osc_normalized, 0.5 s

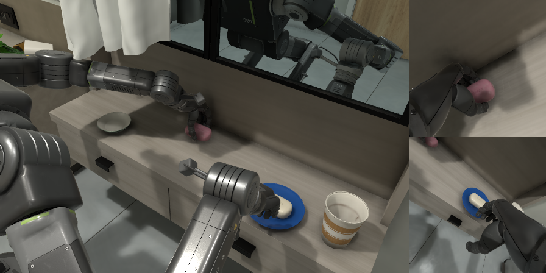R 422 -456 101, 0 0 -100, 100 0 0, 66, tips 15 6 124, 21 87 125, 4 87 125, -13 87 121, -27 90 109. L 704 -132 20, -1 -17 -99, -100 -1 1, 50, tips 16 -14 124, 21 -78 125, 4 -79 125, -13 -78 121, -28 -90 109. Camera -18 -652 688, 65 45 -61, 59 -81 2

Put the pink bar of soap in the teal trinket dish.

[0.000, 0.000, 0.000, 0.000, 0.000, 0.000, -0.37, 0.000, 0.000, 0.000, 0.000, 0.000, 0.000, 0.000, 0.000, 0.000, 0.000, 0.000, 0.000, 0.000, 0.000, 0.000, -0.149, 0.280, 0.205, 0.002, 0.001, 0.198, 0.27, 0.000, 0.000, 0.000, 0.000, 0.000, 0.000, 0.000, 0.000, 0.000, 0.000, 0.000, 0.000, 0.000, 0.000, 0.000]
